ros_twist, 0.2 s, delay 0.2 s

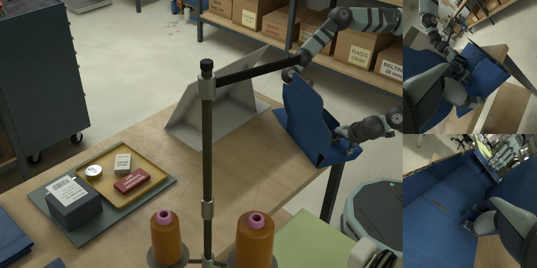R 576 -102 833, -5 3 -100, 12 99 2, 0, tips 12 35 103, 18 43 104, 3 45 103, -11 46 102. L 545 123 899, 0 -9 -100, -4 99 -9, 47, tips 12 -10 104, 18 -73 105, 3 -68 105, -11 -68 102. Base. Camera 1305 1029 1808, -23 -76 -61, -96 30 -1

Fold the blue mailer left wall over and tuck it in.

right_twist: {linear: {x: 0.000, y: 0.002, z: 0.000}, angular: {x: 0.00, y: 0.00, z: 0.00}}
right_gripper: {position: 0.000}
right_thumb: {thumb_x: 0.000, thumb_y: 0.000, thumb_z: 0.000}
right_index: {index_x: 0.000, index_y: 0.000, index_z: 0.000}
right_middle: {middle_x: 0.000, middle_y: 0.000, middle_z: 0.000}
right_ring: {ring_x: 0.000, ring_y: 0.000, ring_z: 0.000}
left_twist: {linear: {x: 0.000, y: -0.025, z: -0.023}, angular: {x: -0.52, y: 0.03, z: -0.01}}
left_gripper: {position: 0.046}
left_thumb: {thumb_x: 0.000, thumb_y: -0.005, thumb_z: 0.000}
left_index: {index_x: 0.000, index_y: 0.007, index_z: -0.002}
left_middle: {middle_x: 0.000, middle_y: 0.008, middle_z: 0.000}
left_ring: {ring_x: 0.000, ring_y: 0.007, ring_z: 0.000}
cmd_vel: {linear: {x: 0.000, y: 0.000}, angular: {z: 0.00}}
